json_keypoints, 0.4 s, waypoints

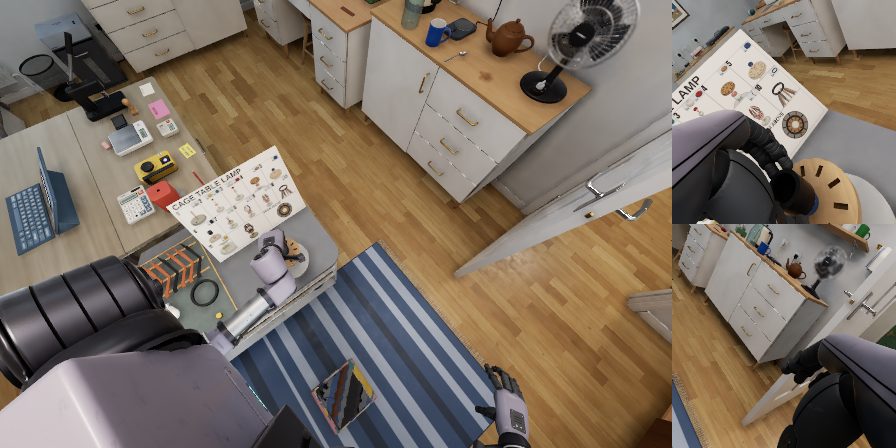R 387 -375 157, 21 12 -97, 91 34 23, 96, tips 15 -12 123, 26 106 124, 5 106 125, -16 106 122, -40 102 103. L 260 350 179, 0 -1 -100, -51 -86 1, 43, tips 15 -18 124, 23 -76 125, 5 -76 125, -11 -40 66, -27 -38 59. Base. Head 44 67. Camera 202 40 1008, 28 27 -92, 69 -72 0
{"right": {"points": [362.2, -389.4, 274.0, 334.2, -395.0, 143.8, 439.8, -355.5, 171.0], "thumb": [15.0, -12.1, 123.0], "index": [25.9, 105.5, 124.4], "middle": [5.0, 106.4, 125.3], "ring": [-16.1, 106.3, 121.7], "little": [-39.7, 102.1, 103.2]}, "left": {"points": [260.0, 351.7, 299.2, 244.0, 323.5, 179.5, 276.3, 377.4, 179.0], "thumb": [15.2, -17.9, 124.0], "index": [23.1, -75.9, 125.0], "middle": [5.0, -75.6, 125.0], "ring": [-11.3, -40.0, 65.5], "little": [-27.1, -37.6, 59.4]}, "base": [0.0, 0.0, 0.000], "head": [0.768, 1.172]}

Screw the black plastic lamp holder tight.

{"right": {"points": [362.6, -389.4, 274.0, 334.5, -394.8, 143.9, 440.1, -355.3, 171.1], "thumb": [15.0, -12.0, 123.1], "index": [25.9, 105.4, 124.4], "middle": [5.0, 106.3, 125.3], "ring": [-16.1, 106.2, 121.8], "little": [-39.7, 102.0, 103.2]}, "left": {"points": [260.7, 350.9, 300.5, 271.6, 323.0, 180.4, 249.3, 379.2, 180.6], "thumb": [15.2, -19.9, 124.0], "index": [23.1, -73.9, 125.0], "middle": [5.0, -73.6, 125.0], "ring": [-11.6, -40.7, 64.8], "little": [-27.2, -37.9, 58.8]}, "base": [0.1, 0.0, 0.000]}
